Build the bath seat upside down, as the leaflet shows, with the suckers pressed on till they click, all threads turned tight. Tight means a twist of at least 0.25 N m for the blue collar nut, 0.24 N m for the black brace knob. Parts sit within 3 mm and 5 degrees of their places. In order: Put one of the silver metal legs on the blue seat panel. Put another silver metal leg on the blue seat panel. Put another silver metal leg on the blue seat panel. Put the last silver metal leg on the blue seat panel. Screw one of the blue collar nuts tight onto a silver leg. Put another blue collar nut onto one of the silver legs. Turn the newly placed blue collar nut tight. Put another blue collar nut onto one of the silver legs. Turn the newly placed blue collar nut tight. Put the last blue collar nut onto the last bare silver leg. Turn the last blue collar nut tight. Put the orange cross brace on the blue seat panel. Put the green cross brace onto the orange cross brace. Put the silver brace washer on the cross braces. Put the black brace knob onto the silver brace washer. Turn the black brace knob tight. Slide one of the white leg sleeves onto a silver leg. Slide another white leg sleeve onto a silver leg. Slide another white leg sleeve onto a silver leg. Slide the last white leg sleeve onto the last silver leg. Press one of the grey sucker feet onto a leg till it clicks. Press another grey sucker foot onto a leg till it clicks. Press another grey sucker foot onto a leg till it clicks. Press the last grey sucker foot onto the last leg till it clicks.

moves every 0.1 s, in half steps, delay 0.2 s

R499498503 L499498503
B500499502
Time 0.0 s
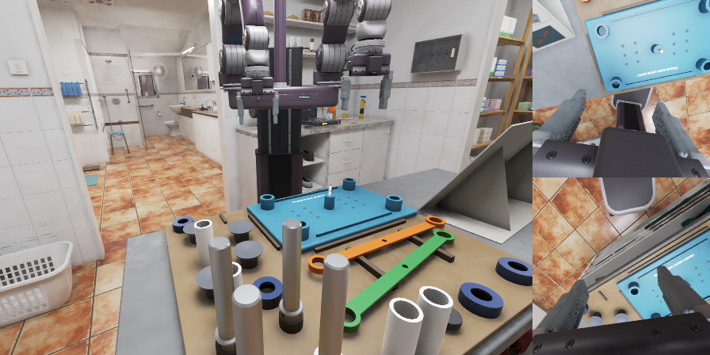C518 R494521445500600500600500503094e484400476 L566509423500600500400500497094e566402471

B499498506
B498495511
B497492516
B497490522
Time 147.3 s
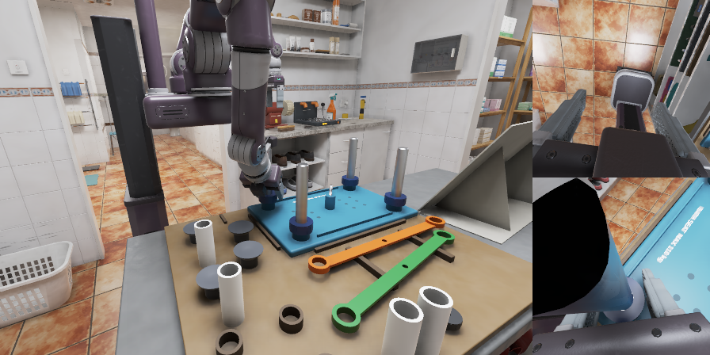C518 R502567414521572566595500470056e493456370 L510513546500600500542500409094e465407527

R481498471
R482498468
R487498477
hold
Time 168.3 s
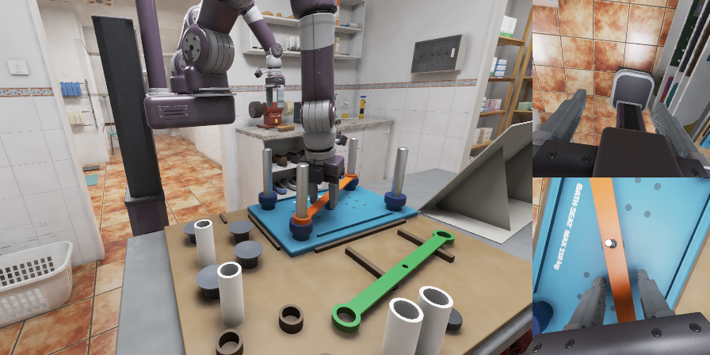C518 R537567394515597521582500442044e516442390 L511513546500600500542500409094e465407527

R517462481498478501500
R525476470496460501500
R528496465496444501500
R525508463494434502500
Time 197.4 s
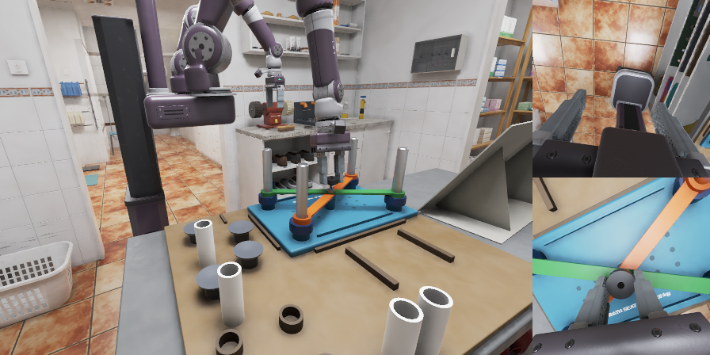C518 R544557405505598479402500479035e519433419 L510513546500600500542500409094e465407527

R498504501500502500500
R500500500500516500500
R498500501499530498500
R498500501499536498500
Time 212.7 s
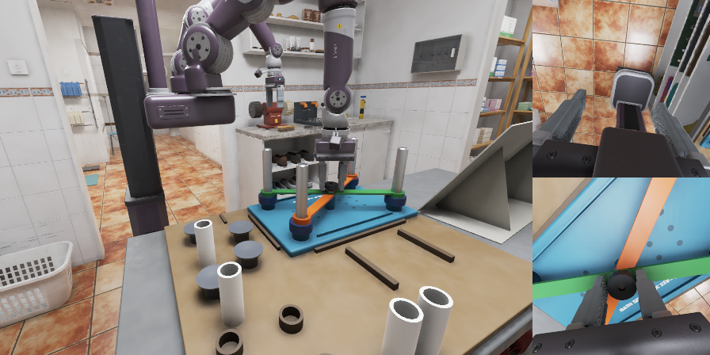C518 R544561405500600500400500506040e531434408 L510513546500600500542500409094e465407527

hold
hold
R500498500499506498500
R500498500499518498500
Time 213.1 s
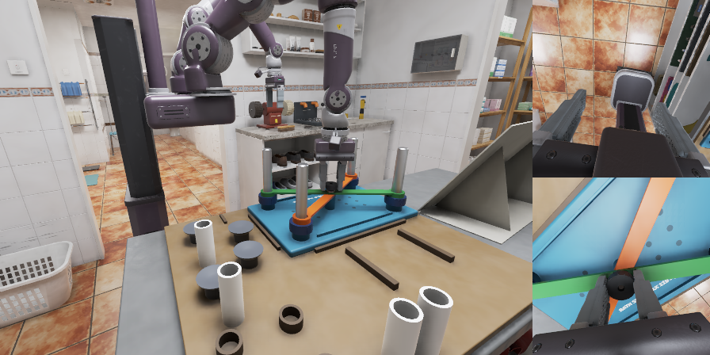C518 R544561405499600500400499506034e531434408 L510513546500600500542500409094e465407527

R500498500500528500500
R498498501500498500500
hold
hold
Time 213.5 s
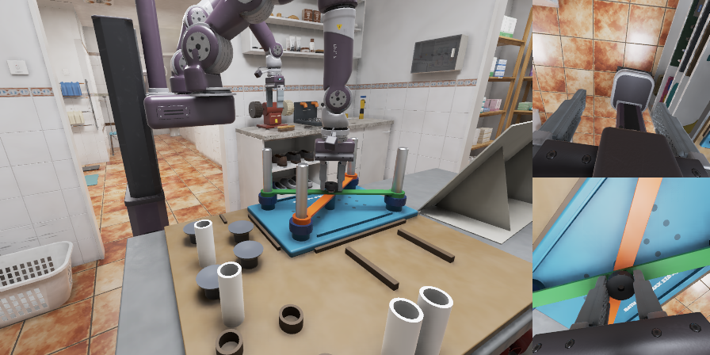C518 R544561405499600500401499516034e531434408 L510513546500600500542500409094e465407527

R498498501500498500500
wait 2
R498498501500502500500
R498498501500508500500
R498498501500510500500
hold
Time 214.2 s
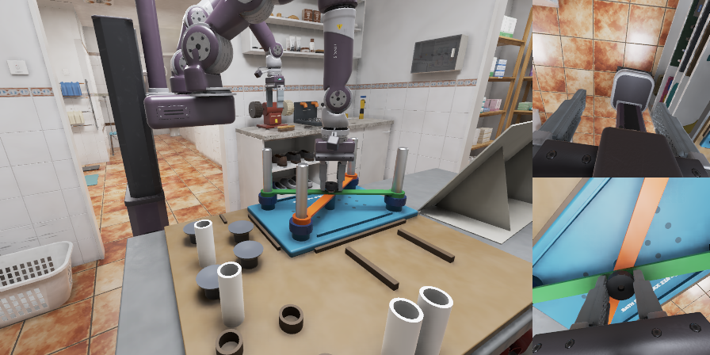C518 R544561405499600500401499511034e531434408 L510513546500600500542500409094e465407527

hold
R498498501500504500520
hold
hold
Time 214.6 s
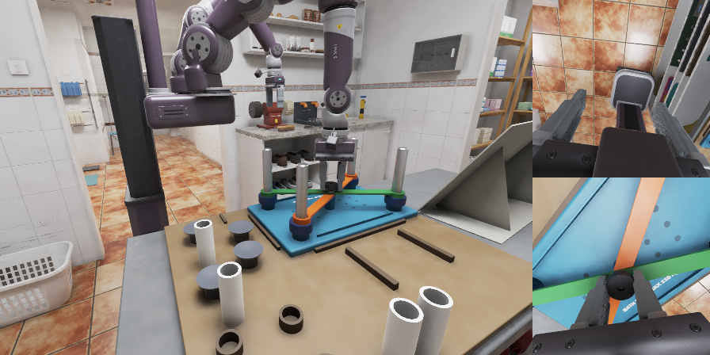C518 R544561405499600500401499514034e531434408 L510513546500600500542500409094e465407527

hold
R496492499
R496474495
R495462481
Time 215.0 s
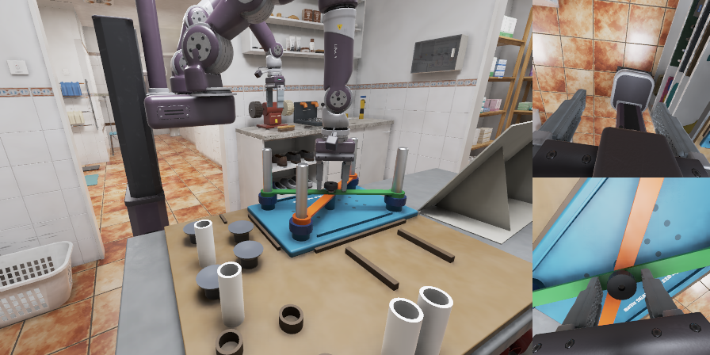C518 R544561405499600500401499516054e531434408 L511513546500600500542500409094e465407527

R493470445500502500500
R491484410500504500500
R493494392500506500500
R492498388500506500500
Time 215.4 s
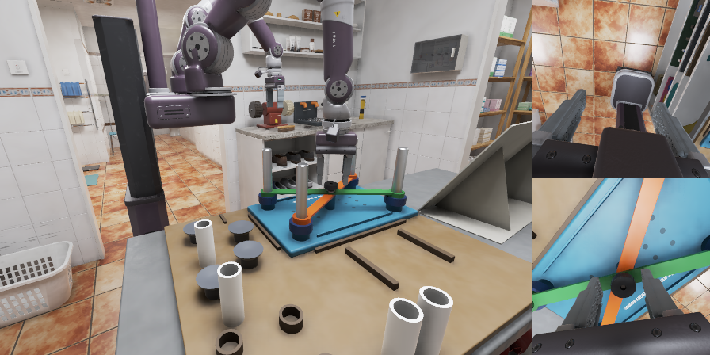C518 R543555399499600500401499516054e528429404 L510513546500600500542500409094e465407527

R490498389
R485498393497504499500
R475498394497506499500
R465498396498506501500
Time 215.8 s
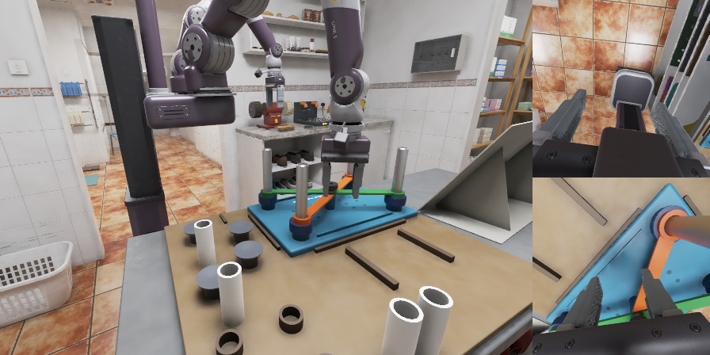C518 R542555375500600501402499520054e522430388 L511513546500600500542500409094e465407527

R453496398498506501500
R440498405
R428498413497504499500
R418498425498506501500
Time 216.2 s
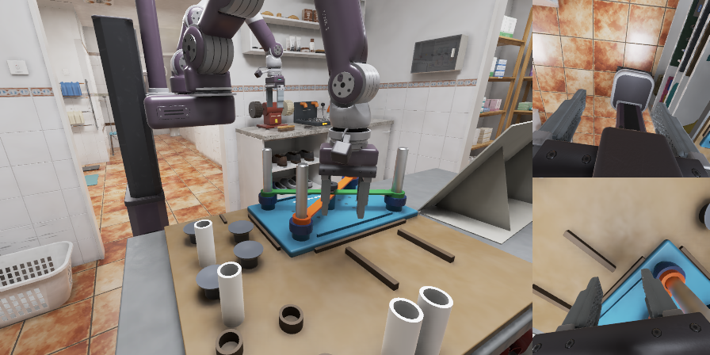C518 R534554353500600501403499524054e513433374 L511513546500600500542500409094e465407527

R409498435498506501500
R401498444498504501500
R399498449498504501500
R398498452498506501500
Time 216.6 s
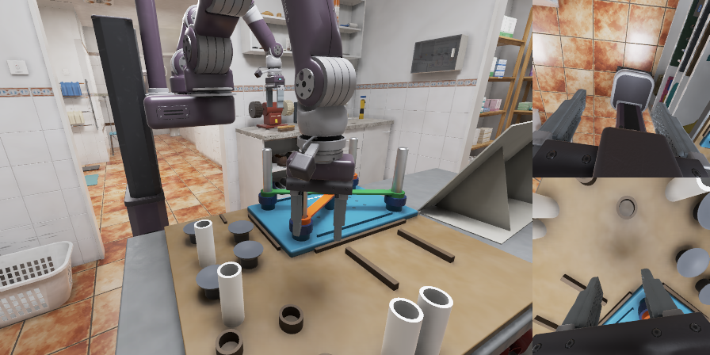C518 R517554336500600501404500527054e500434363 L511513546500600500542500409094e465407527

R401498455498506501500
R411498460
R432498469499502503500
R455500480
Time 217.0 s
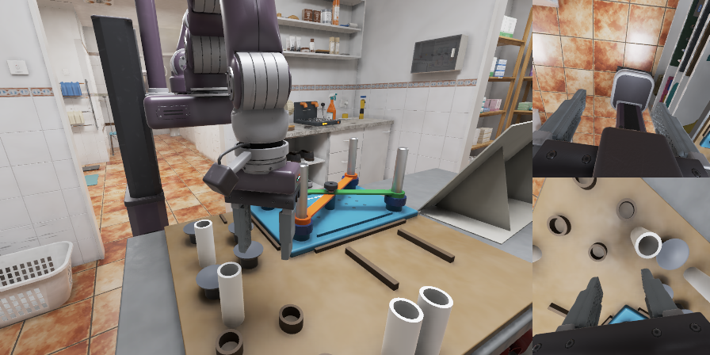C518 R496554325501600501405501531054e486434357 L510513546500600500542500409094e465407527

R478500493498502501500
hold
R498498501
hold
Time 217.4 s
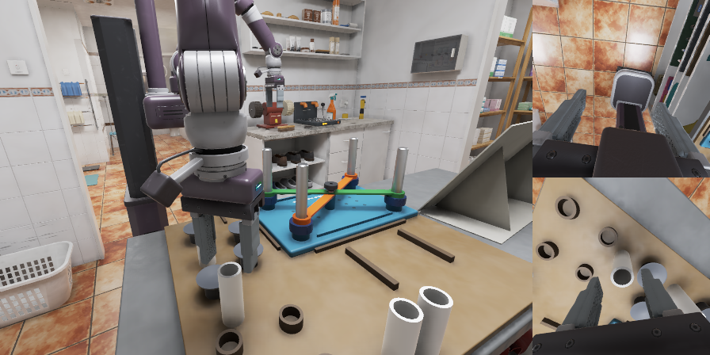C518 R486554320501600500405500532054e479435354 L510513546500600500542500409094e465407527

R498502501
R499514503
R499528503501498502500
R499538503
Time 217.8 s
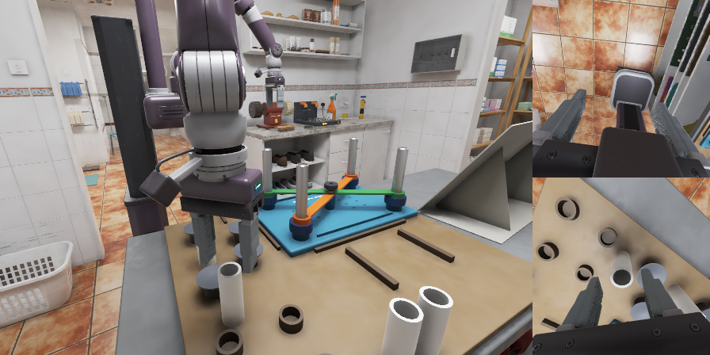C518 R485554320500600500405500532054e479435354 L510513546500600500542500409094e465407527

R499538503500498500500
R499530503
R499518503
R499506503
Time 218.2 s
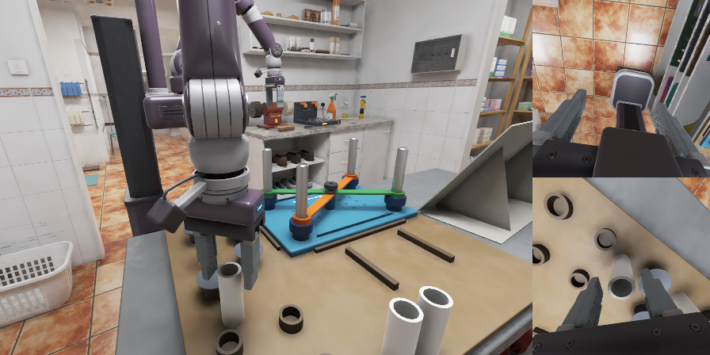C518 R486562321499600501405499531054e479441352 L510513546500600500542500409094e465407527

R499500503
hold
hold
hold
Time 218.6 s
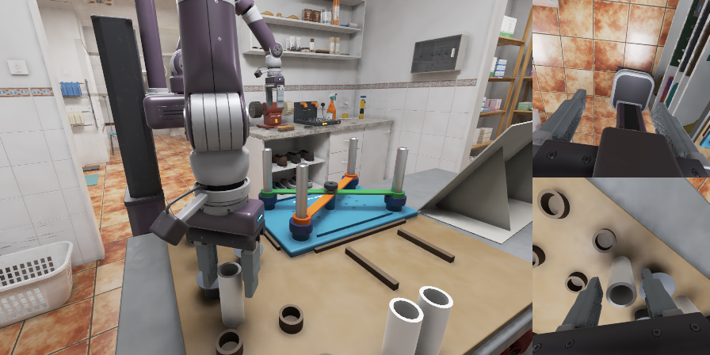C518 R485565321500600500405500531054e480443351 L510513546500600500542500409094e465407527

hold
R500500500
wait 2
R499498503500500500460
R499498503500500500460
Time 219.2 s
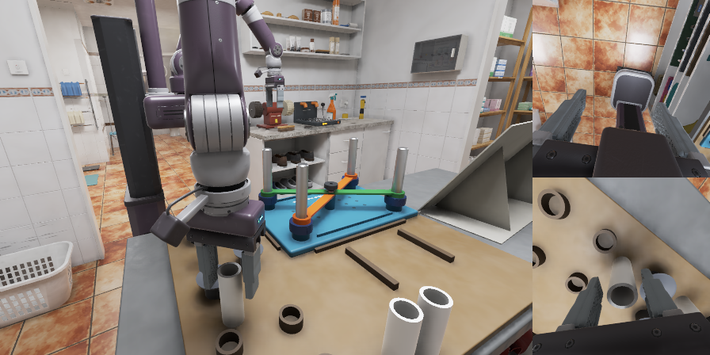C518 R486565321500600500405500531054e480444351 L510513546500600500542500409094e465407527

R499498503500500500460
R499498503500500500490
R498496501500500500490
R501484502500500500490
R501464504
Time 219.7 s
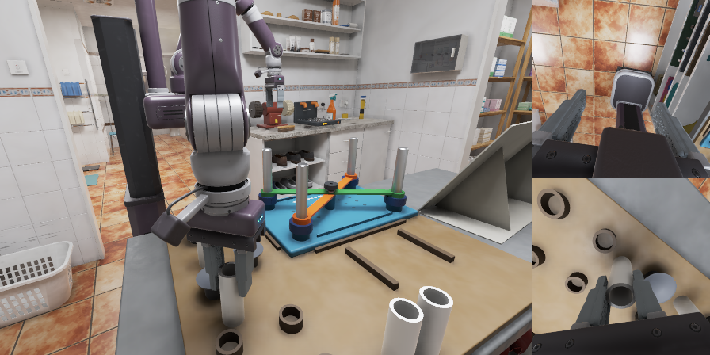C518 R486565321500600500405500531033e480444351 L510513546500600500542500409094e465407527

R508442516
R517426534
R526420548
R534422558
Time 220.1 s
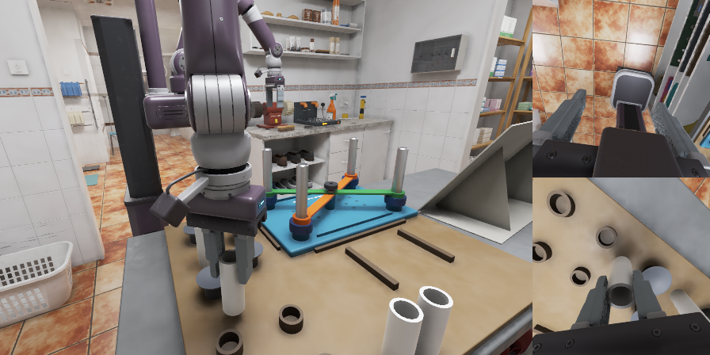C518 R487558322500600500405500531033e480437354 L510513546500600500542500409094e465407527

R538426565
R539428567
R536426566
R536426566
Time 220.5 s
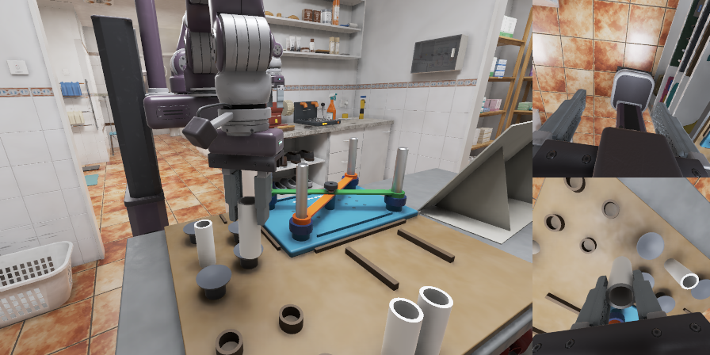C518 R494541333499600499405500531033e484421365 L510513546500600500542500409094e465407527

R537428567
R537428567
R538428565
R538428565
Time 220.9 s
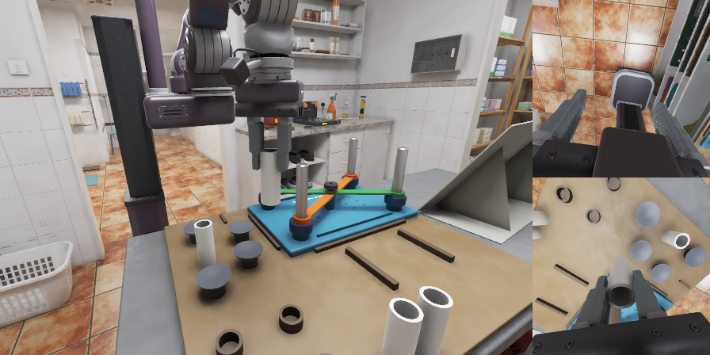C518 R503525347499600499405500531033e486408381 L510513546500600500542500409094e465407527

R540432569
R540436570
R540464570504498499500
R538498565
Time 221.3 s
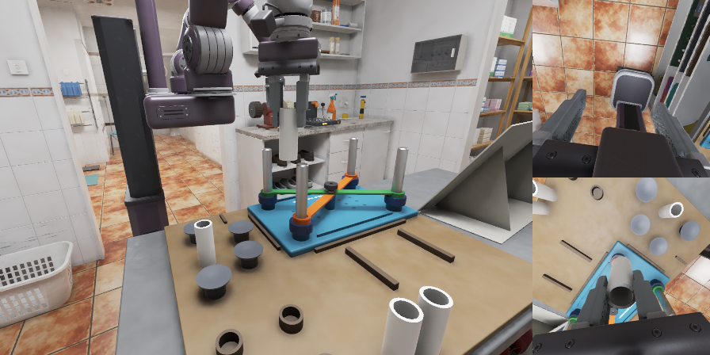C518 R512510361499600499405500531033e484399397 L510513546500600500542500409094e465407527

R526524544
R511534519
R502526506
hold
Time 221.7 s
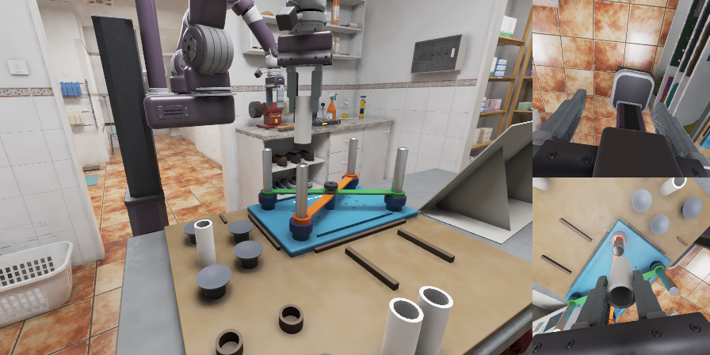C518 R520508374499600500405499530033e486397404 L510513546500600500542500409094e465407527

hold
hold
hold
hold
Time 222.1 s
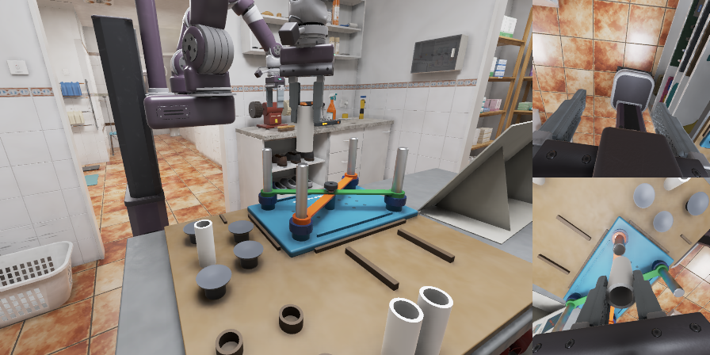C518 R520512374500600501405500530033e488398402 L511513546500600500542500409094e465407527

R493508488
R490516474
R490522474
R493522479
